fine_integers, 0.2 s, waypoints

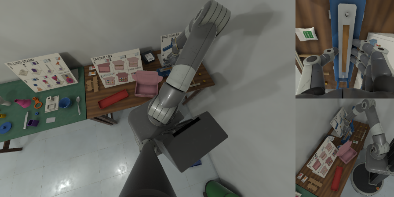R 439 -410 86, 0 0 -100, 97 -26 0, 37, tips 0 -31 175, 30 29 178, 0 29 178, -30 29 178. Camera -12 128 913, 31 -19 -93, -51 -86 0
43894,-40962,8617,-24903,-19125,-3,3665,0,-3075,17516,3034,2909,17763,0,2921,17764,-3034,2909,17792

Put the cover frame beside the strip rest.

43907,-40975,8714,-24903,-19124,-5,1912,0,-2069,17242,3034,2371,17672,0,2381,17672,-3034,2397,17718
